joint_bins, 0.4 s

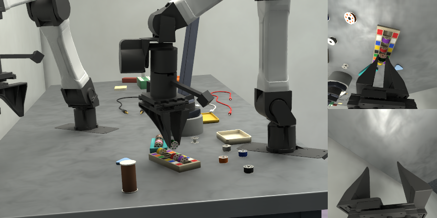R joints 12 24 75 81 90 11, 388 -220 921, 0 0 -100, -2 100 0, 75. L joints 45 -2 121 58 82 -69, 249 134 852, -6 -13 -99, 91 -41 0, 20. Camera 1172 770 1137, -80 -57 -19, -57 82 -6

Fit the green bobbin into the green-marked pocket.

128 128 128 128 128 128 255 140 136 130 115 126 140 55
